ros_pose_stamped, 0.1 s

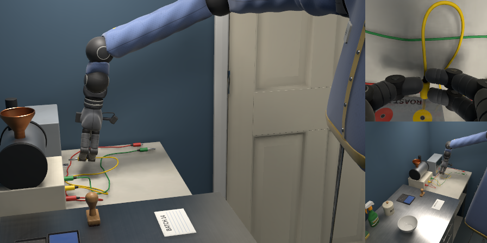R 843 -543 48, 18 5 -98, -26 97 0, 4, tips 0 -16 159, 15 8 160, -15 13 161. Base. Camera 486 1128 710, 2 -95 -31, -100 -2 -1
pose: {position: {x: 0.8426, y: -0.5430, z: 0.0477}, orientation: {x: -0.128, y: 0.987, z: 0.013, w: 0.094}}
gripper: {position: 0.0036}
thumb: {thumb_x: 0.0000, thumb_y: -0.0157, thumb_z: 0.1591}
index: {index_x: 0.0152, index_y: 0.0079, index_z: 0.1603}
middle: {middle_x: -0.0152, middle_y: 0.0128, middle_z: 0.1609}
base: {forward: 0.0000, left: 0.0000, turn_left: 0.000}

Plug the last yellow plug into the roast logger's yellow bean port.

pose: {position: {x: 0.8431, y: -0.5427, z: 0.0479}, orientation: {x: -0.128, y: 0.987, z: 0.013, w: 0.095}}
gripper: {position: 0.0000}
thumb: {thumb_x: 0.0000, thumb_y: -0.0023, thumb_z: 0.1514}
index: {index_x: 0.0152, index_y: -0.0025, index_z: 0.1543}
middle: {middle_x: -0.0152, middle_y: 0.0013, middle_z: 0.1543}
base: {forward: 0.0000, left: 0.0000, turn_left: 0.001}
